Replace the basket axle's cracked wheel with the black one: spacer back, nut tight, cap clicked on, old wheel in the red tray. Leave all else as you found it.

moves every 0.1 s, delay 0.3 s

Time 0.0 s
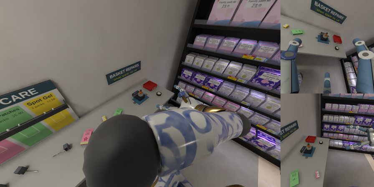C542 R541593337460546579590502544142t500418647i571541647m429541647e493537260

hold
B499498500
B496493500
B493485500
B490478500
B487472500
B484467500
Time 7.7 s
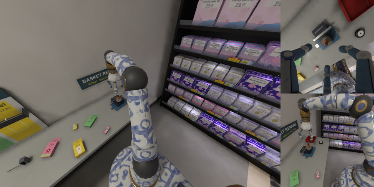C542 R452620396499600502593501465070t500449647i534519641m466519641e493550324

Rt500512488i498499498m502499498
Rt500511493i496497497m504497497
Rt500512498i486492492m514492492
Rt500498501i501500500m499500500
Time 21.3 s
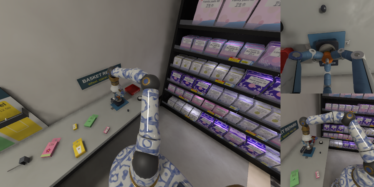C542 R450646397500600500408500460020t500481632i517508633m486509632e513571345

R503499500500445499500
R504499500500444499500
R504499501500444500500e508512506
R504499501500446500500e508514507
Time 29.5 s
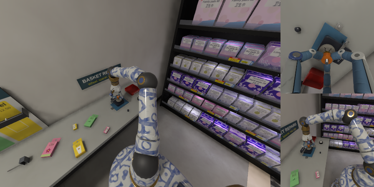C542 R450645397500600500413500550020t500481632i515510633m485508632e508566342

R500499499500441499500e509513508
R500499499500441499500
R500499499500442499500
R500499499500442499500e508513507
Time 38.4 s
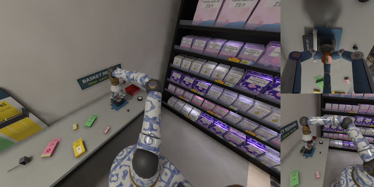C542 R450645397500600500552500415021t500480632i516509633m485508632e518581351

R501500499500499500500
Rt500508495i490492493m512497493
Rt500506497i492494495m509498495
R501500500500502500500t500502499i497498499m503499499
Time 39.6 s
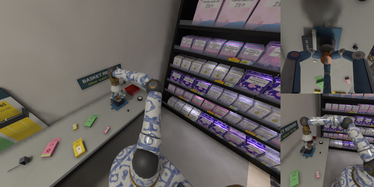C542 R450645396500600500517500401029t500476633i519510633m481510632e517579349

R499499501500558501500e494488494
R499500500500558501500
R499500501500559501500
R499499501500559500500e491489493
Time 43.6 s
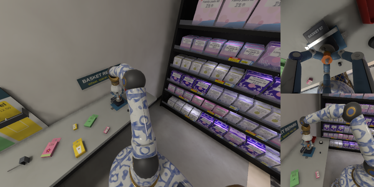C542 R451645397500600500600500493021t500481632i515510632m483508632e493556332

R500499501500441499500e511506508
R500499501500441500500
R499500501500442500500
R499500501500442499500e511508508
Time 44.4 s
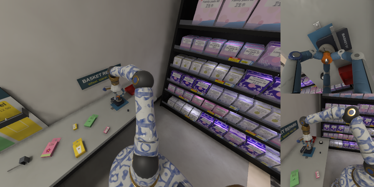C542 R450645398500600500492500600021t500480632i515509632m484508632e503561338

R499500500500442499500
R499500499500442500500e511510508
R499500499500441500500
R500500499500441499500e511512509
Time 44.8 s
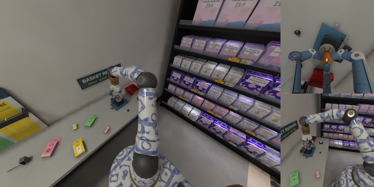C542 R450645397500600501419500559021t500480632i515509632m484508632e507565341

R500500499500442499500
R500500499500441499500
R500500499500442499500e509512506
R501500499500441499500
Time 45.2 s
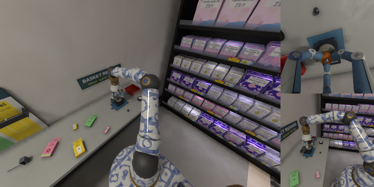C542 R450645397500600500403500476021t500480632i515509632m484508632e512570344

R501500499500442500500
R501500499500442500500e509513507
R501500499500441500500
R501500500500441499500
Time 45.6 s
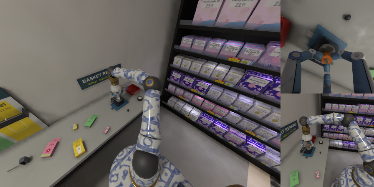C542 R450645397500600500455500411021t500480632i515509632m484508632e515575347

R501500500500443499500e505514506
R501500500500452500500
R501500500500463500500
R501500500500479500500
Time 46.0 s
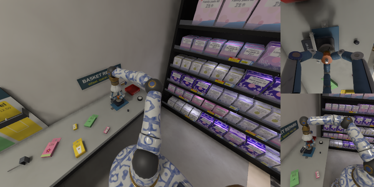C542 R450645397500600500538500407021t500480632i515509632m484508632e517580350

R501500500500493500500
hold
hold
R501500500500502500500t500505498i494496496m506498497
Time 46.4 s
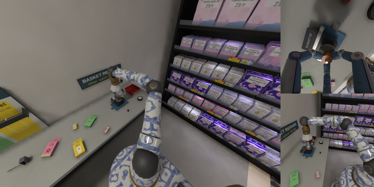C542 R450645397500600500567500426021t500480632i515509632m484508632e518582351

R501500500500505500500t500499500i499500500m501500500
R501500500500514500500i501500500m499500500
R500500499500524501500t500498500i502501500m499501500e500497499
R500500499500537501500t500498500m499501500
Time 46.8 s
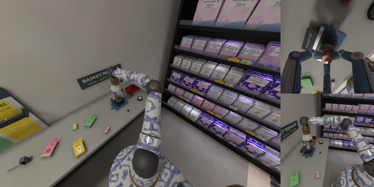C542 R450644397500600500565500424021t500480632i515509633m484508632e518582351

R500500500500547501500t500498500i502502500m498502500
R499500500500550501500t500495500i506503500m495503500e495490495
R499500500500551501500t500496500
R499500500500551500500t500498500m497502500
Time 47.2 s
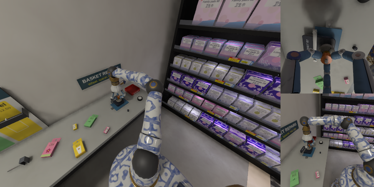C542 R450645396500600500521500402026t500477632i517510633m482510632e517579349

R499499500500551501500e493490496
R499499500500551501500
R499500500500551501500
R499500500500550500500m500501500
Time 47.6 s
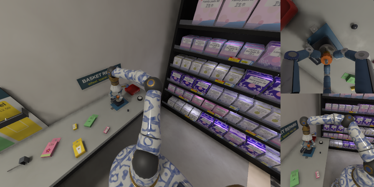C542 R450645397500600501449500414036t500473632i522513633m478512632e515574347

R499499501500551501500e493491495
R500499501500551501500
R500500501500549501500
R500500500500543501500
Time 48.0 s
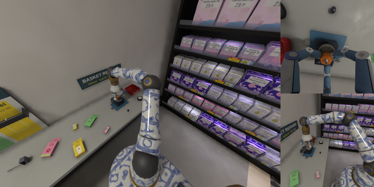C542 R450645397500600501404500473036t500474632i523513633m478513632e512570344

R500499500500536501500e495495497
R500499500500520500500
R500500500500507500500
hold
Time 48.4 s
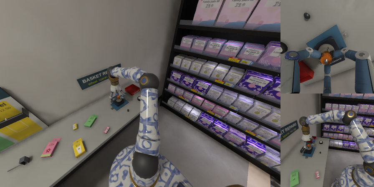C542 R450645397500600501407499536036t500474632i523513633m478513632e509566342

hold
R500500500500501500500t500503500i497499500m502499500
R500500500500502500500t500505500i495498500m504497500
R500500500500500500500i496497500
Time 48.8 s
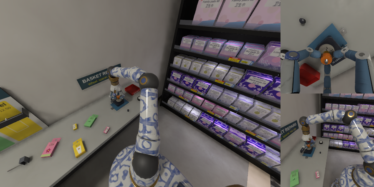C542 R450645397500600501409499542036t500474632i523513633m478513632e509566342

R500500500500498500500t500504501i496497500m504497501
R500500500500496500500i496497500m504498500
R499500500500494500500t500498500i495498500m504498500
R499500500500485500500i495498500m501500500
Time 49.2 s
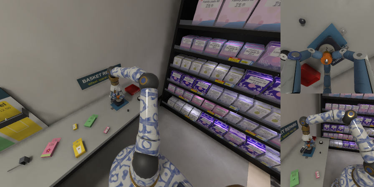C542 R450645397500600501410500543026t500478633i518510633m482510633e509566342

R500500500500475500500t500501499i499500499m502499499
R500500499500463499500t500506497i496497496m507497496
R500500499500454499500t500510496i492494493m511495493e508511507
R501500499500450499500t500511494i488491491m514493490
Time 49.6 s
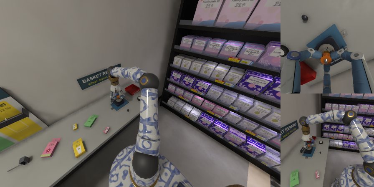C542 R450645397499600501402499522024t500477633i514509633m483509633e510567342

R501499499500449499500t500510495i489492492
R501499499500449499500e508511507
R501499500500450499500
R501499500500449500500
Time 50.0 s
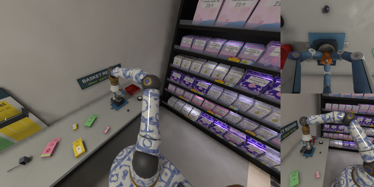C542 R450645397500600500412500453020t500479632i514509632m484509632e513571345

R501499500500449500500
R501499500500450499500e506512506
R501499500500449499500
R501498500500449499500
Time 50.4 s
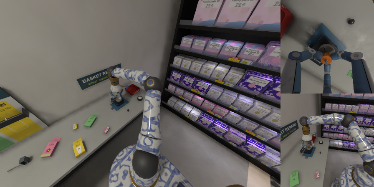C542 R450644396499600500467500405020t500480632i514509632m485509632e516575348

R501498500500451500500i489491491e504510505
R500498500500456500500
R500499501500465500500
R500499500500480499500
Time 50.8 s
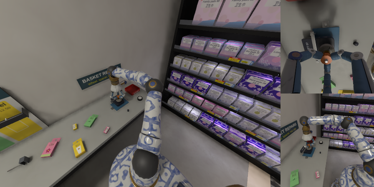C542 R450644396500600500540500408020t500480632i514509632m485509632e518580350

R500499500500492499500
Rt500508495i491491493m510493493
Rt500507496i493492494m508494494
R500499500
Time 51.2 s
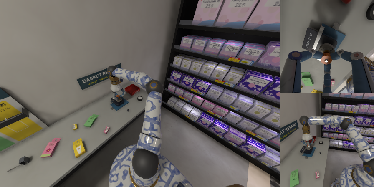C542 R450643397500600500568500427020t500480632i514509632m485509632e518582351

R500493500
R500485499e500498499
R499479498e498494497
R498477496e497491496
R494483490500500500500m507494495
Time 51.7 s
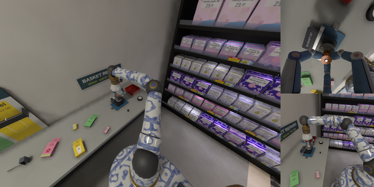C542 R450641397500600500568500427021t500479632i514508632m485509632e518581350

R489492483
R482501472i493493494
R477506463
R475508458e495495497
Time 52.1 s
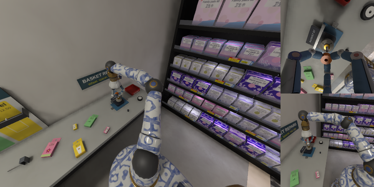C542 R448634394500600500568500427021t500479632i514508632m485509632e517578349

R473510457t500508496i492492494m509493494e492496498
R474514458t500509495i491491492m510492493e490498500
R477518463t500510494i490490491m511492492
R483523473
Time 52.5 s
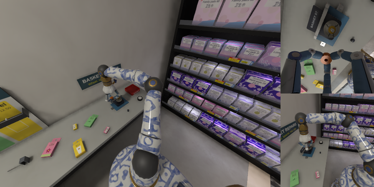C542 R439636378500600501568500427021t500479632i514508632m485509632e514574347

R489528483
R495535492
R498541498
R500539501e499518510
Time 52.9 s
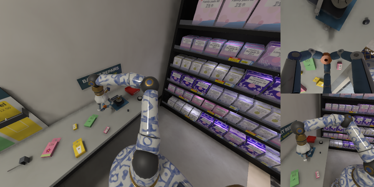C542 R430645364501600500568500427020t500479632i515508632m485509632e510575348

R500532501e500517509
R500522500
R500513500t500507496i493493494m506494495
R501506500
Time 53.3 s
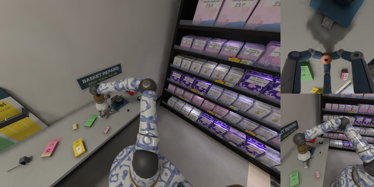C542 R430661362501600500568499427020t500479632i515508632m485509632e509582352

hold
Rt500509496i492492494m508493495
Rt500510495i491492493m509492494
R500500500t500511495i490491492m510492493
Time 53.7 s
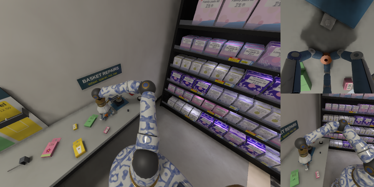C542 R429666362500600500568500427021t500478632i514507632m485508632e508584353

hold
hold
hold
R500500500
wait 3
Rm509492493
R500501500500501500500t500505498i495495497m505496497
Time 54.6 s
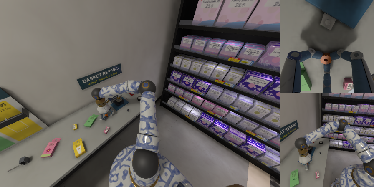C542 R429666362500600500568500427021t500479632i514507632m485508632e508584353

R500501501500503500500t500499500i499500500m501500500
R501501501500504500500i501500500m499500500
R500501500500504500500t500498500i502501500m498501500
R500500500500503500500t500498500i502501500m498501500
R500497500500503500500t500497500i503502500m497502500
R500486500t500496500i503502500m496502500
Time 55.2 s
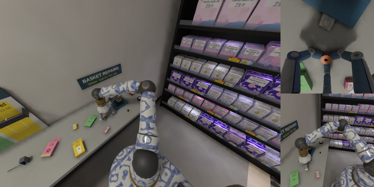C542 R430666362500600500565500424023t500477632i515508632m484509632e508583353

R500473500t500499500i504503500
R500461499t500501500
R501453500m499501501e504483490
R504456504e504486491
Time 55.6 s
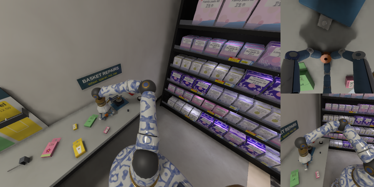C542 R429662362500600500563500422030t500473632i518510632m481511632e509580351

R507463510t500501500e505490493
R512471518
R517478527
R522485536
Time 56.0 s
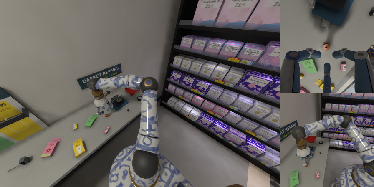C542 R431644364500600500563500422032t500475632i521512632m479512633e511573347

R526490542
R528494544500499500500e509509505
R527495542e506511506
R522498535e503509505
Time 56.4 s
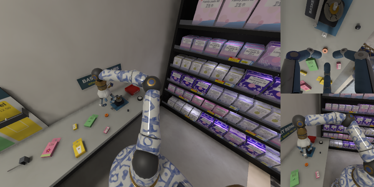C542 R438635377499600500563500422032t500476632i521512632m479512633e515574347

R516503526501500499500e501507504
R509511516e502507504
R505520509
R502528504
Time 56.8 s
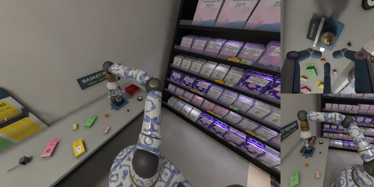C542 R448634393499600499563500423032t500476632i521512632m479512633e517578349

R501531501
R500524500
R500514500
hold
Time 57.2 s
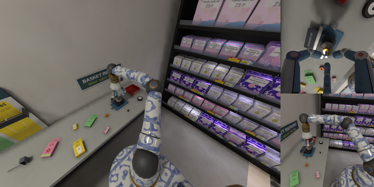C542 R450643396500600500563500423032t500476632i521512632m479512633e518582351

R500502500
hold
hold
R499500501t500503501i498499501m502499501
